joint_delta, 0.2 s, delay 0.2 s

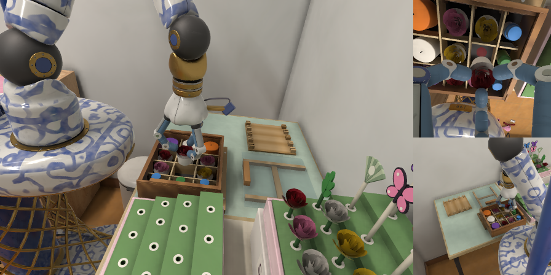R joints -61 30 -70 134 43 44 71, 375 3 901, 0 0 -100, -36 -93 0, 32, tips 0 -24 132, 21 11 133, -21 11 132. Torso joints 524. Base. Camera 441 -452 1247, -3 83 -55, 99 9 8

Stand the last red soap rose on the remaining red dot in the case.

R540518551510540472469485t500504497i492495495m509498496 B500500500
